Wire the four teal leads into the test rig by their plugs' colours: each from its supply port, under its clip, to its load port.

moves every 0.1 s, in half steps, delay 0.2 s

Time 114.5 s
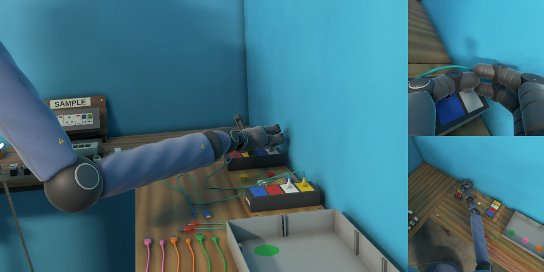C514 R549609678558523578577455456000t500494659i515505661m485508661e428586527

R493540508t500502498i500494497m500492498
R490540507t500501499i500495498m500492499
R488540504
R488538499
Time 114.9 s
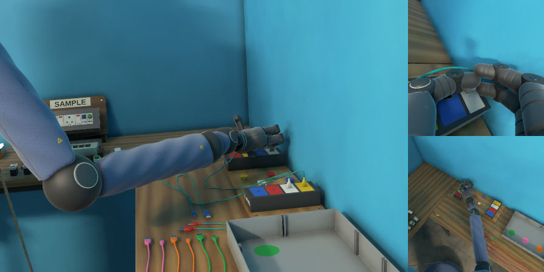C514 R549609679558523578577454456000t500495658i515506661m485511660e427586528

R489538497
R494538496
R497538499
R494538501
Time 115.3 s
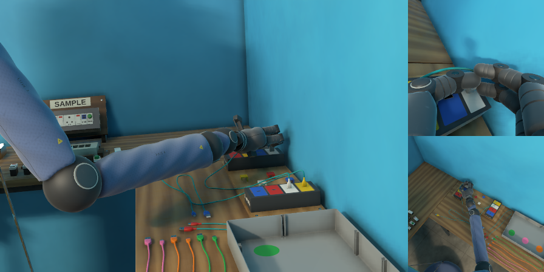C514 R549609679558523578577454456000t500495659i515506662m485512660e427586528

R492538502
hold
R492538502
hold
hold
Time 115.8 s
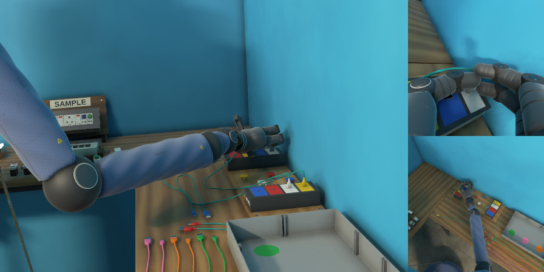C514 R549609679558523578577454456000t500495659i515506661m485512660e427586528

R492528502
R492518502
R492508502
R492498502
hold
R491498505t500502498
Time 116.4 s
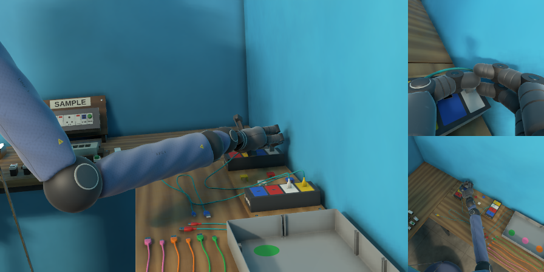C514 R549609678558524578578455456000t500494659i515505662m485511661e427586528

Rm500493497
hold
Rt500503498i500496497
hold
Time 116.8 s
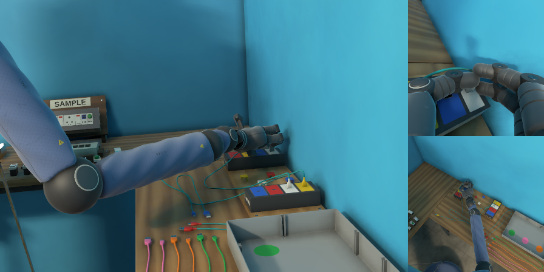C514 R549609678558524578578455456000t500494659i515505661m485510662e427586527

Rt500499498i500500498m500496497
Rt500492500i500508499m500503498
R494498505500500500500t500487500i500513499m500507498
Rt500486501i500515500m500508498
Rt500490501i500513501m500507499
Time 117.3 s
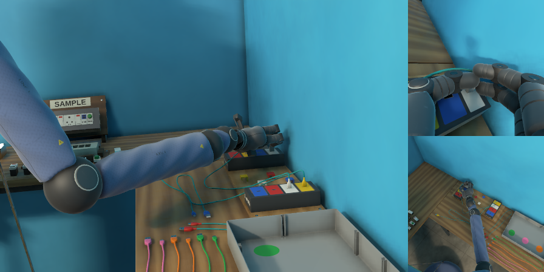C514 R548609678558524578578455456000t500493657i515505659m485511662e427586527

Rt500495501i500504501m500503500
R498498501t500497500
Rt500498500
Rt500500501i500499500
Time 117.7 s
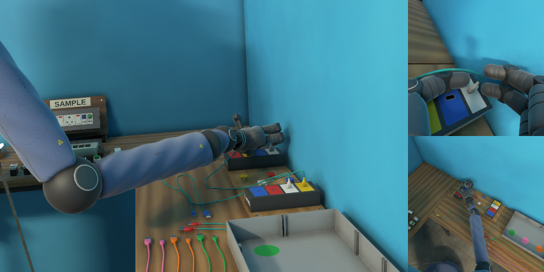C514 R548609679558524578578455456017t500480658i515519660m485518660e426586528

Rt500502500
R495496498
R493494495
R486490487
R483482480
R478470475e496498466
